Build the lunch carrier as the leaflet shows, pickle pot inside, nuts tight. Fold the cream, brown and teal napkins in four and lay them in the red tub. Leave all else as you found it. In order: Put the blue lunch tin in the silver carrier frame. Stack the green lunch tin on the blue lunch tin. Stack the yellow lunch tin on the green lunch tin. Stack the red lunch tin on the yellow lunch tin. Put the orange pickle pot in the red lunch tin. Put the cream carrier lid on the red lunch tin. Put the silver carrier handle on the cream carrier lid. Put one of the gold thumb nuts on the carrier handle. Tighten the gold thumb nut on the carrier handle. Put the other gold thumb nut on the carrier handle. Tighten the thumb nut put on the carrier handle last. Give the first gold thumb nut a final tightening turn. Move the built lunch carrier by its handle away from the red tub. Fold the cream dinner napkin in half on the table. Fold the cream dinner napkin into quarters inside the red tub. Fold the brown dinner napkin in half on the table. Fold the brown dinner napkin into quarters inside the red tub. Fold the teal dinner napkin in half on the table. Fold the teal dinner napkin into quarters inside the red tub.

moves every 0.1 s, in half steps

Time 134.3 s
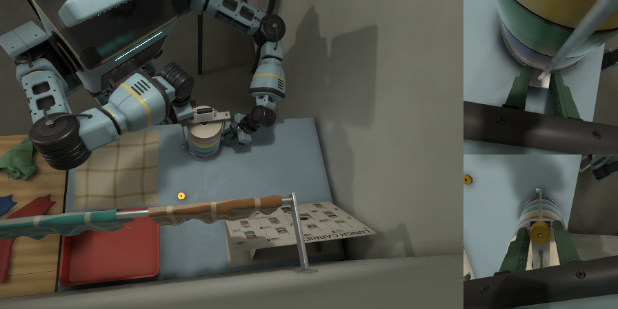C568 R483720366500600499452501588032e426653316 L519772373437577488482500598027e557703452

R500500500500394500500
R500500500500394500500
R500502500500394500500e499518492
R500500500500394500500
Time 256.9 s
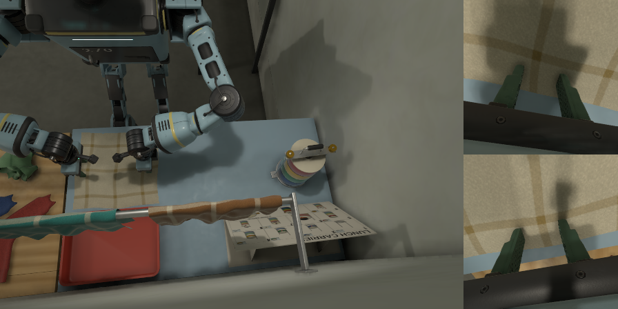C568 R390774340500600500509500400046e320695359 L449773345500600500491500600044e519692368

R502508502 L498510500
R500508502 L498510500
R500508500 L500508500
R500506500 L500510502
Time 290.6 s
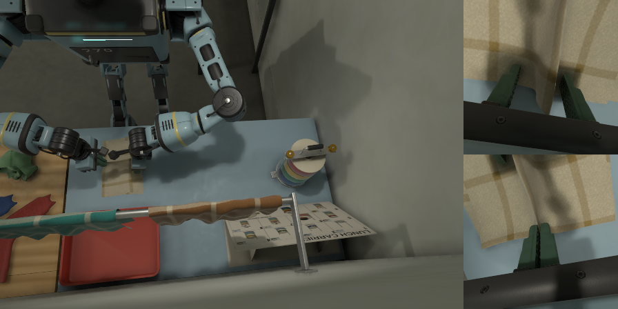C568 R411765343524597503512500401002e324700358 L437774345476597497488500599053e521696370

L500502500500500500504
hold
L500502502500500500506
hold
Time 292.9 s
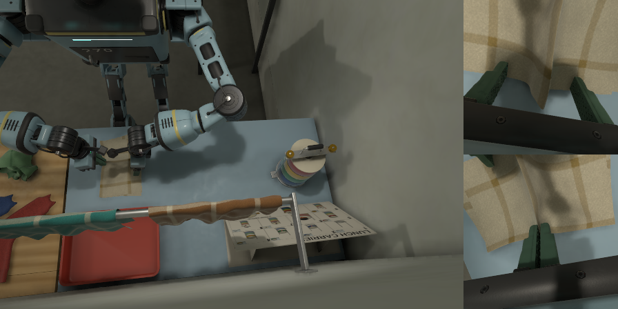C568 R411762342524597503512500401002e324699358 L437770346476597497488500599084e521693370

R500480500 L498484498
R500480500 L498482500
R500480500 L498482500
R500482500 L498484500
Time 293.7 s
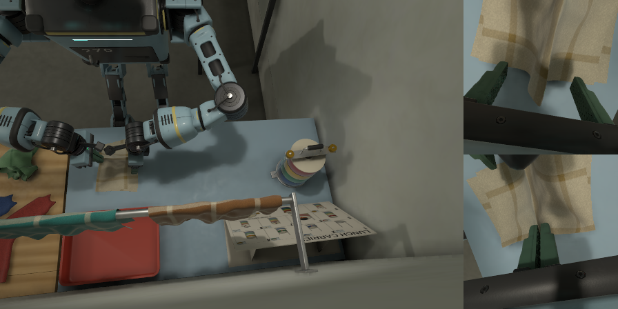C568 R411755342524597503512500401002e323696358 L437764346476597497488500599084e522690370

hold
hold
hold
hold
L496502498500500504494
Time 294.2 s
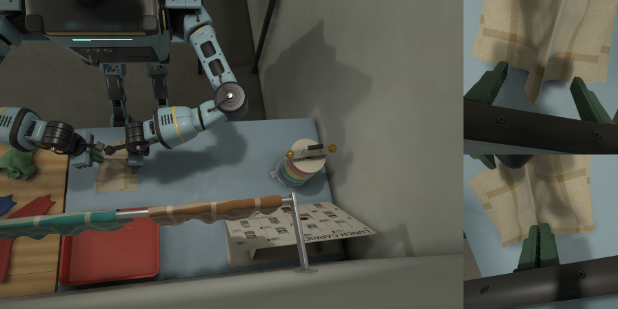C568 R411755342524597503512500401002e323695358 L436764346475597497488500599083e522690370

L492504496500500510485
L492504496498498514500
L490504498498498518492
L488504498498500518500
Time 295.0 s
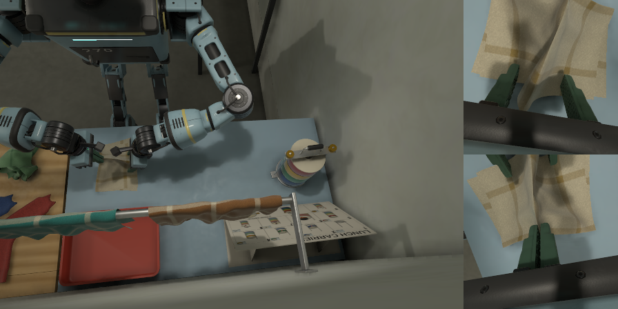C568 R411756342524597503512500401002e323695358 L433766344455589494488500599056e528697374

L498500500
hold
L500500500500500500486
L500500500
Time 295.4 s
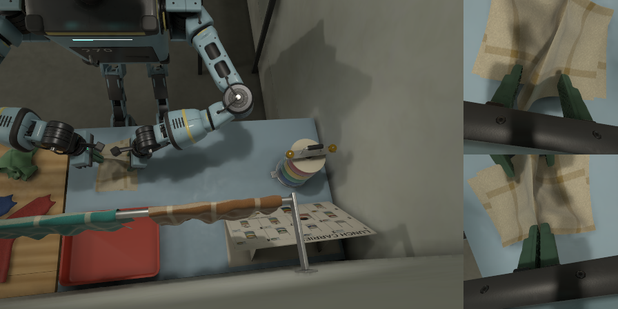C568 R411756342524597503512500401002e323695358 L433766344455589494488500599042e528697374

hold
hold
L500500500500500500486
hold
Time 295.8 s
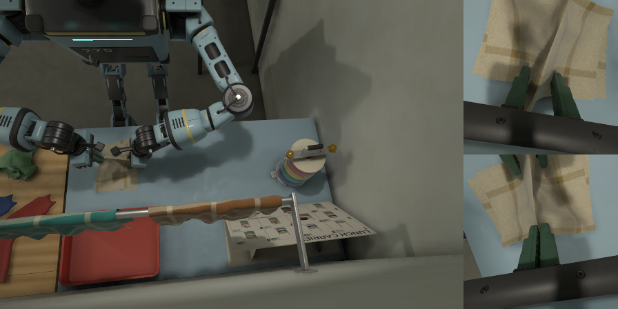C568 R411756342524597503512500401002e323695358 L433766344455589494487500599028e528697374

hold
hold
L500500500500500500486
hold
L500500500500500500497
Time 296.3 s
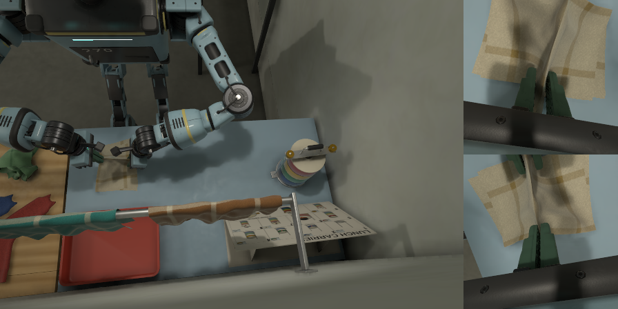C568 R411756342524597503512500401002e323695358 L433766344455589494487500599014e528697374

L500500500500500500493
hold
L500500500500500500509
hold
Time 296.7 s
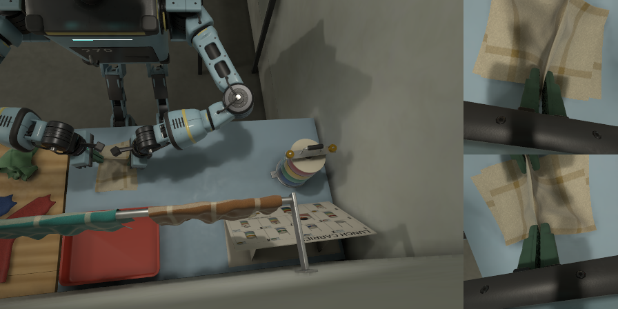C568 R411756342524597503512500401002e323695358 L433766344455589494487500599013e528697374

hold
L500500500500500500486
hold
hold
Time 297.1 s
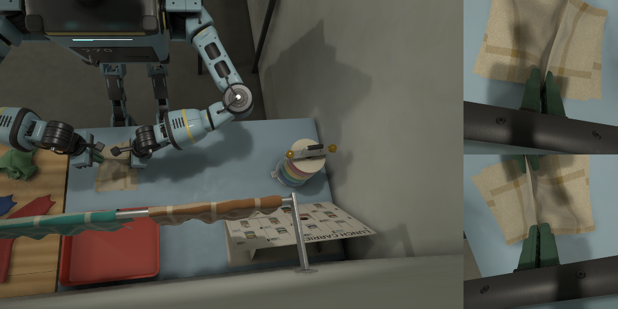C568 R411756342524597503512500401002e323695358 L433766344455589494487500599002e528697374

hold
hold
hold
R500496500 L500494500500500498500
R500492500 L502486502502500496500
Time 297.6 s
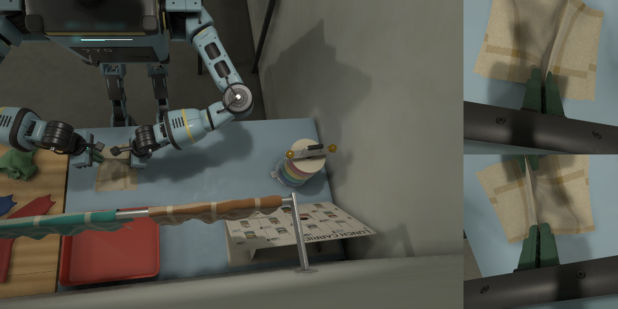C568 R411755342524597503512500401002e323695358 L433765344456590494487500599002e528697374

R500488500 L504476502502500492500
R502486500 L504470502500500488500e490468488
R502482498 L504466502502500486500e488462486
R500480498 L506462500502500486500e488464488
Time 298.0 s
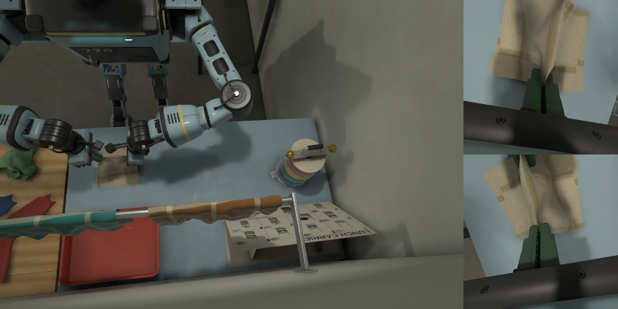C568 R412752342524597503512500401002e323694357 L434758344464593495487500599002e526691372

R500472498498500500500 L506456498500502488500e492464492
R502464498496500500500 L504450498496502488500
R502454496492500500500e498470498 L504446496494500488500
R502448496490500498500e498468498 L504444492492498490500
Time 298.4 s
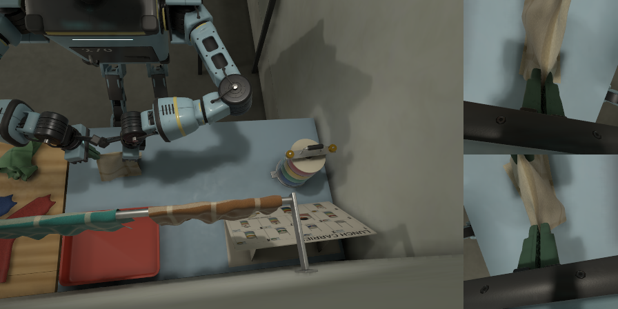C568 R412743341524597498512495401002e323690357 L435747344473596492488504599002e524682370

R502446490488500498500e498468498 L502446486488500492500
R502452486484500498500 L502450484484500492500
R502458480478500498500 L504456476480500494500
R502466476474500498500 L504464470476500496500
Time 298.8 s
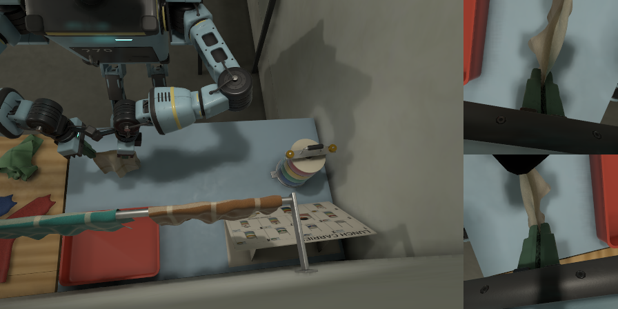C568 R412733338526595485512482402002e322684357 L436736339478595480488518598002e523675370

R504470472472502498500 L504468466472500496500
R504472470470502496500 L502470464468502496500
R502472470468502496500 L502470464468502496500e502474504
R502472470470502498500 L502470464470500498500
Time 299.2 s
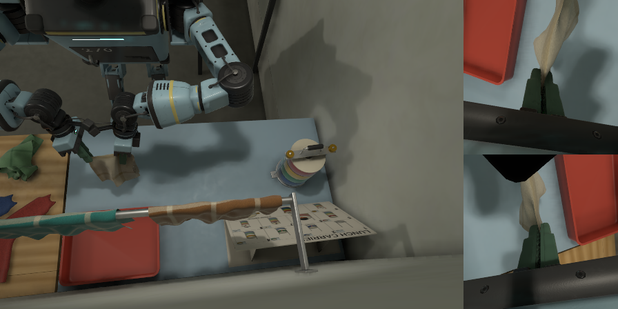C568 R413726331528589464510460409003e321681357 L436729332480589459490540591002e523670370

R502474472472500498500 L504470466470500498500
R502478476474500498500 L504478472474502498500
R502480480478502498500 L502480476480502498500
R502486486486502498500 L502486482486500498500
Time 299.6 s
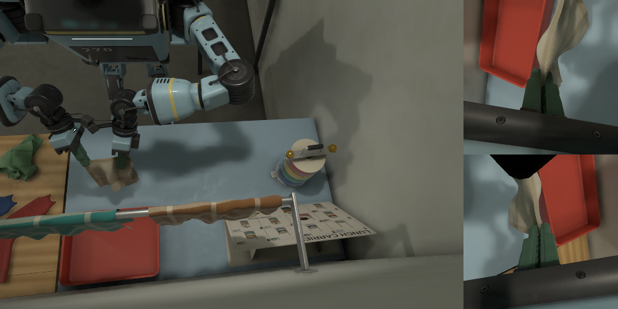C568 R414722326529581449508444417003e320679358 L437725326481581444492555583002e523668371

R500494492492500498500 L502492492
R500498498 L500496498496500500500
hold
hold
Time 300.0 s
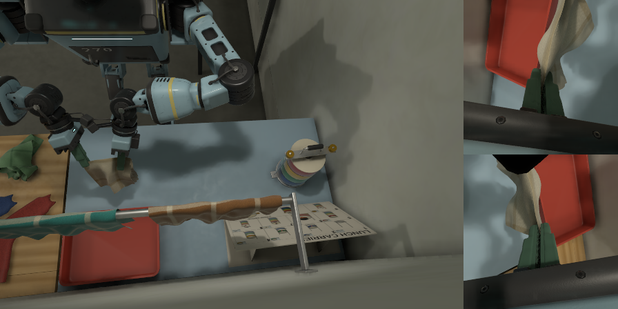C568 R414721326530579447508442419003e320679358 L437724325481579442492558581002e523667371

hold
hold
hold
hold
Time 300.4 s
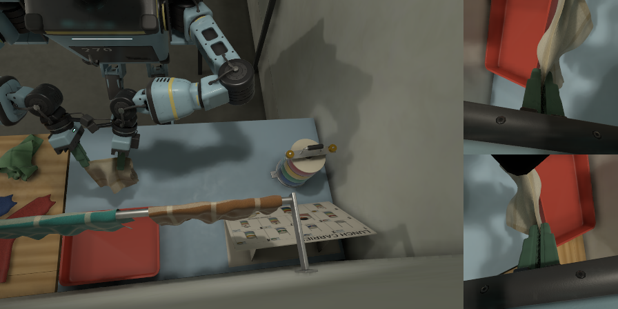C568 R414721326530579447508442419003e320679358 L437724325481579442492558581002e523667371

hold
hold
hold
hold
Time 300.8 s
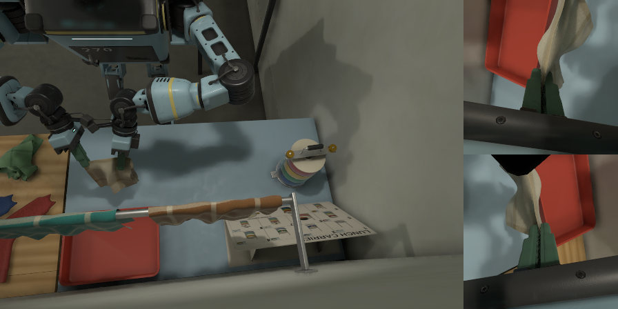C568 R414721326530579447508442419003e320679358 L437724325481579442492558581002e523667371

hold
R500500490496500500500 L500500490496498498500
R500500478490500500500 L500500478490496496500
R500500466482500500500 L502500464484494492500
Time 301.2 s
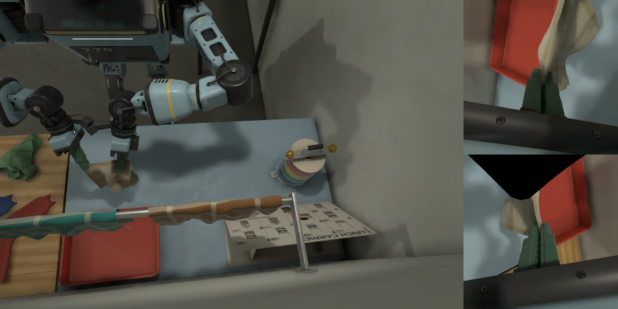C568 R414721323530576443508438422003e320680358 L437724322484577438492562578002e522668370

R500500456478502498500 L504498452478492490500
R500500448474502498500 L502496446476492488500e466496486
R502500444472500498500e500512498 L502496442474492488500e466498488
R502500442472500498500 L502496438472492490500e466508486
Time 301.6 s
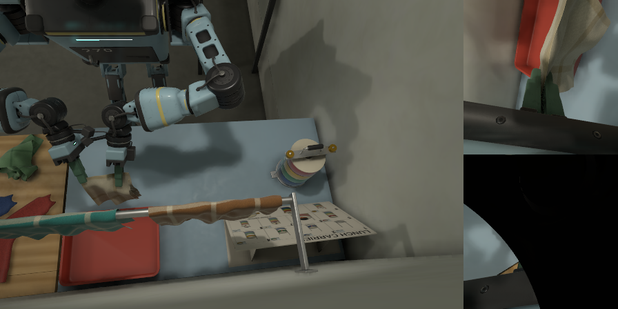C568 R414721313531566431507426433003e321683357 L438723311494567426493574567002e515668367

R502498440474500496500 L502496436474492492500e472510488
R500502436476500496500 L504498434476494492500e470514488
R500502432476502498500 L504500432478496494500e476516490
R502500430478502498500 L502500428480498496500e482520492
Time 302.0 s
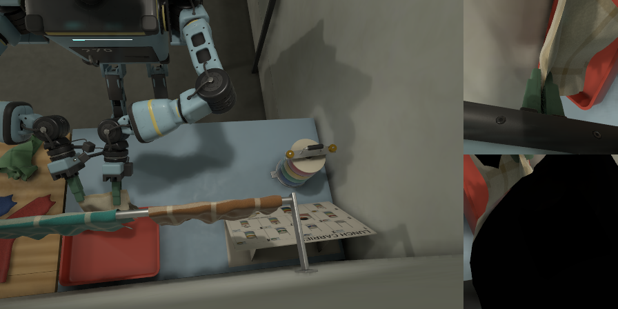C568 R415722297532549419504414449003e322687357 L439723295501551414495586551002e509671365

R502500428480500498500 L502500426480500498500e480520492
R500504430482500498500 L502502428482500500500e478520492
R500504432486500498500 L502504430484500500500
R500504436490500500500 L502504436
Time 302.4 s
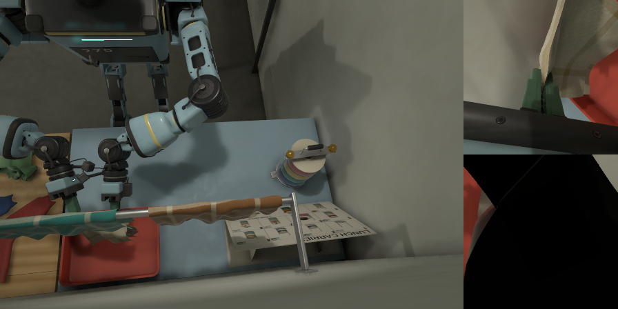C568 R415722282532539414503408460003e325690356 L439723279502540408496592540002e504675363

R502508442494500500500 L504508442494500500500
R502508446 L502508446498500500500
R502508450500500500500 L502512450
R500512452502500500500 L502514452502502500500e474508496
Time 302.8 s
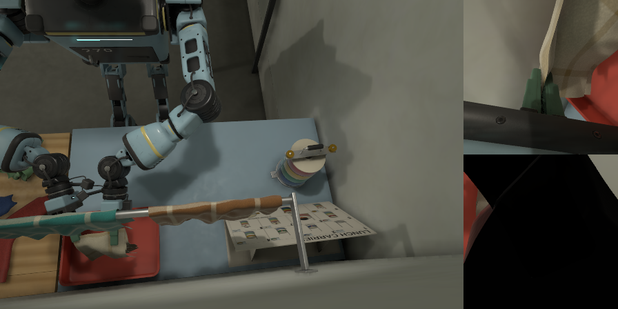C568 R416724270532538413504408461003e330692354 L440725267502539408496592539002e499679361

R502514454504500500500 L502516456504500500500
R502518462506500500500 L500518462506500500500
R502522472508500500500e522492492 L500526472508500502500
R500526480510500500500 L502530482510500502500
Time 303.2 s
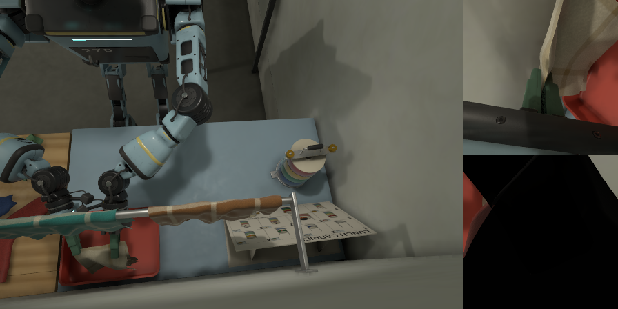C568 R416729262532542415504410456003e336692352 L440730259501544410496590544002e493682361

R500526488512500500500 L500530488512500500500
R500526494510500500500 L500526494510500500500
R500518496506500500500 L500518498506500500500
R500510498504500502500 L500508500504500500500
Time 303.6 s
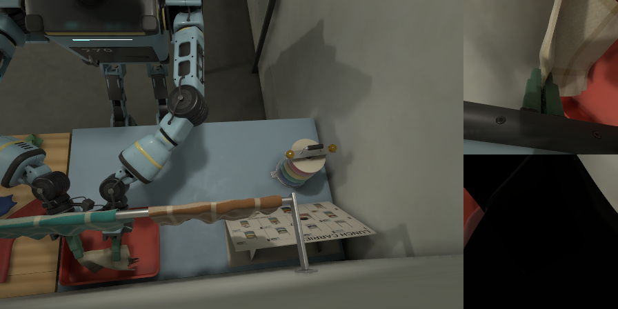C568 R416734260532548418504413451003e339691351 L440735258501550413495587549002e490685360

R500502500 L500502500
hold
hold
hold
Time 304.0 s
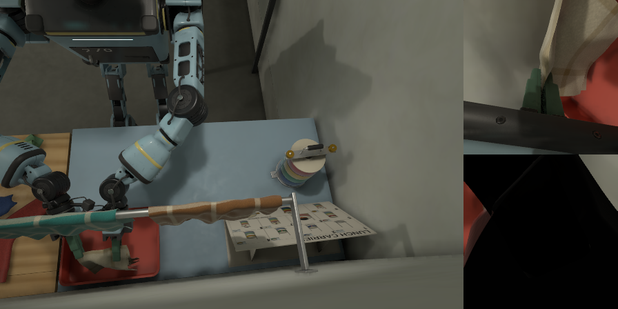C568 R416734261532549419505413450003e339691351 L440735258501550413495587550002e490685360

hold
hold
hold
hold
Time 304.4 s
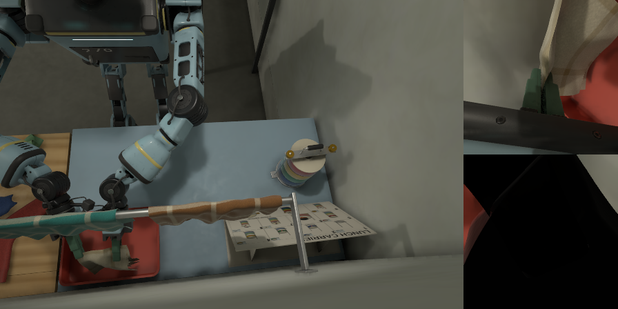C568 R416734261532548419505413450003e339691351 L440735258501550413495587550002e490685360

hold
hold
hold
hold
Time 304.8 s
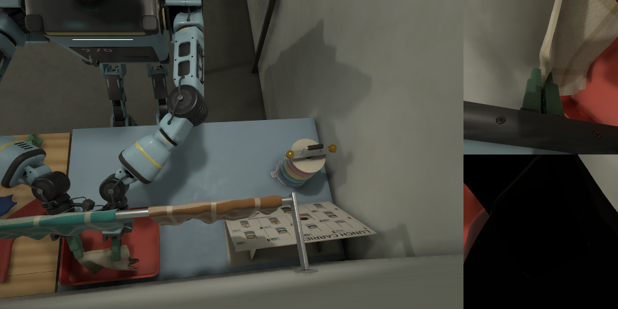C568 R416734261532548419505413450003e339691351 L440735258501550413495587550002e490685360

hold
hold
hold
R500504494 L500504494
R498510488 L498510486
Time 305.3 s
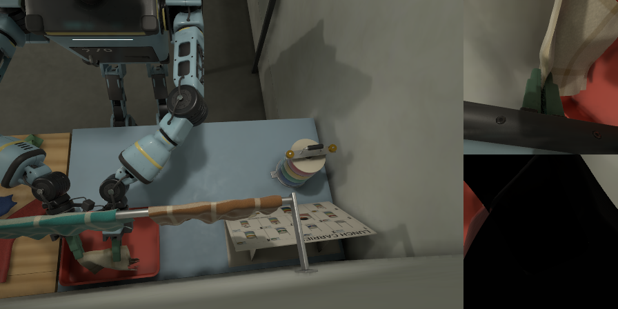C568 R416734260532548419505413450003e339691351 L440735258501550413495587550002e489685360

R498516480 L496518480
R496520476 L496520476
R496522480 L498522480
R496522486502500500500 L498524488502500500500
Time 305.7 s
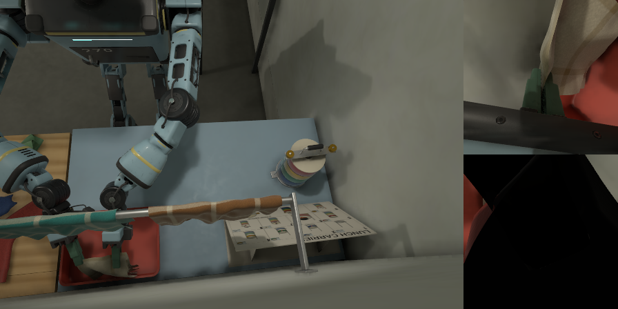C568 R416738256532549419505413450003e342693351 L439739253501550413495586550002e483690361

R500522498504500500500 L498524498
R500524508504500500500 L498524508504500500500
R500522516506500500500 L500522516506500500500
R498518520508500500500 L500518522508500502500
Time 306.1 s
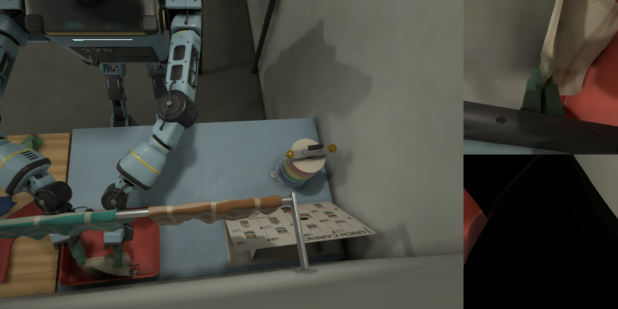C568 R416743257532551420505415447003e343695351 L439744254501553415495585553002e482692361

R498516526510500502500 L498516528510500502500
R500514532512500502500 L498514532512500500500e520486498
R498514532514500500500e488486500 L498516534514500500500e518484498
R498516532514500500500 L498518534516500502500
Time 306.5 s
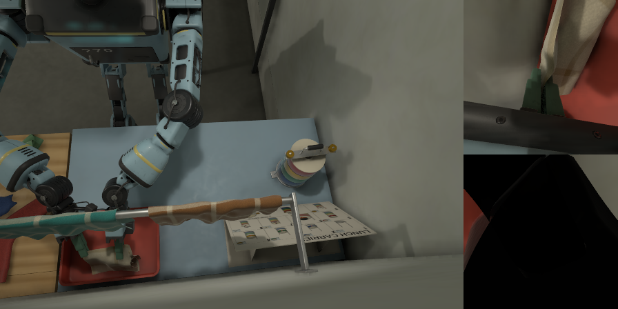C568 R415746263531558425505420440003e340694351 L439748261501560420495580560002e486690361

R500520532516500502500 L498524534516500502500
R500524534518500502500 L498526536518500502500
R498526532520500502500 L498528536520500502500
R498528532520500502500 L500528536520500500500
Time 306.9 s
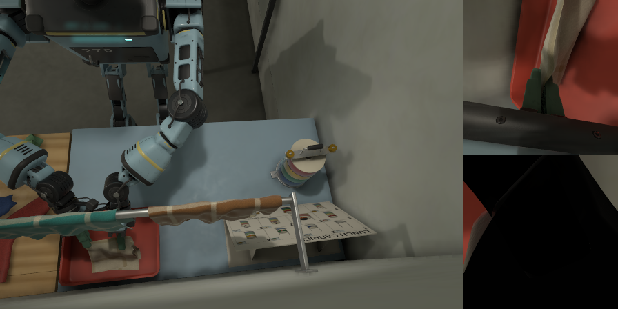C568 R415751270530568433506429430003e339692351 L438754269500570429493571570002e490690361

R500526532520500500500 L498528534520500500500
R498524530518500500500 L498526532520500502500
R498522528518498502500 L498526530518500502500
R500524526518498502500 L498524528516500502500
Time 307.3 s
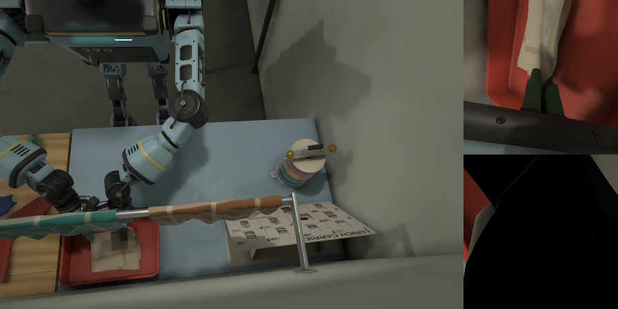C568 R414757277530577444507439421002e338692351 L438760276499579439493560579002e491691361

R502522524516500502500 L498522526516500502500
R500520524514500500500e504496500 L500522526516500502500e500500500
R500516520512500500500 L500518520512500500500
R498510512508500500500 L498512514508500500500
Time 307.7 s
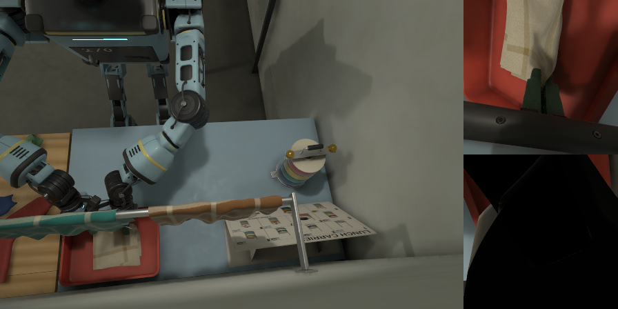C568 R414761282529583452508448415002e339692351 L438764281498585448492552585002e491692361

R498508508 L498508510
R500502502502500500500
hold
hold
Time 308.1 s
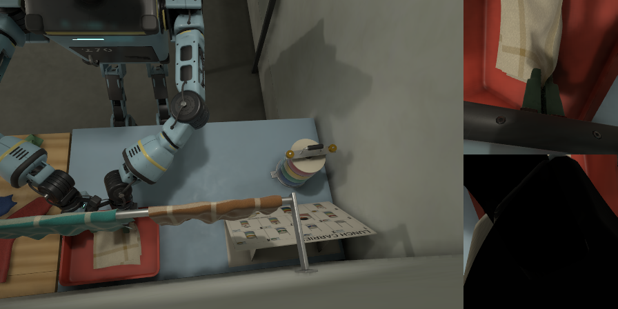C568 R414762283529584454508450414002e339692351 L437765282498586450492550586002e491692361

R500500500500500500510 L500500498500500500510
R500500500500500500505 L500500500500500500505
R500498500500500500505 L500498502500500500510
hold
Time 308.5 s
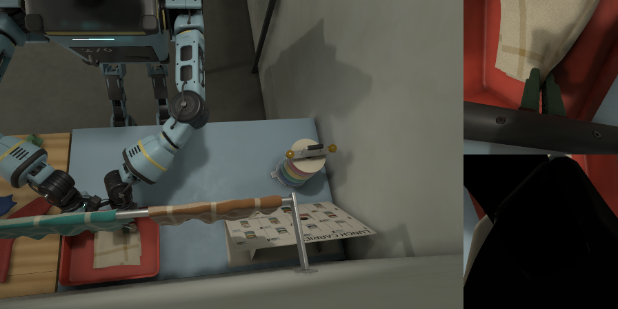C568 R414762283529584454508450414012e339692351 L437765282498586450492550586009e491692361

R498496500500500500512 L502496500500500500514
R498492504 L500492504
R500486508 L500486508
R500478514 L500478512
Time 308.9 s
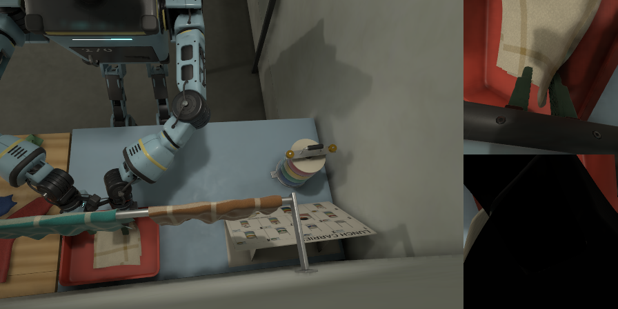C568 R414760284529584454508450414024e338691352 L437763283498586450492550586023e493691361

R498472518 L500472516
R496466522498500502500 L502466522498502500500
R492462522496500502500 L506462524
R488456524494502502500 L510454524494500502500
